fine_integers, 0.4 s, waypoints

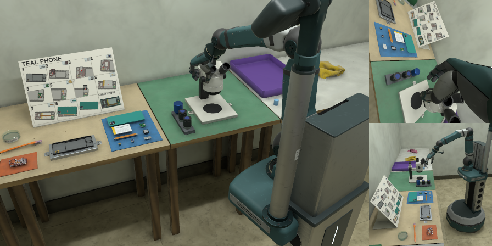R 543 -10 252, 6 -22 -97, 96 27 -1, 38, tips 16 22 124, 21 73 125, 4 78 125. Base. Camera -525 818 947, 68 -47 -56, -58 -82 -2
54299,-952,25231,17780,23552,-2153,3848,1572,2191,12389,2106,7321,12493,382,7757,12486,0,0,0

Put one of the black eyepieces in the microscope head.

57524,4622,22158,14954,24531,-2333,4488,1472,1691,12389,2106,7722,12493,382,7657,12485,-12,0,1
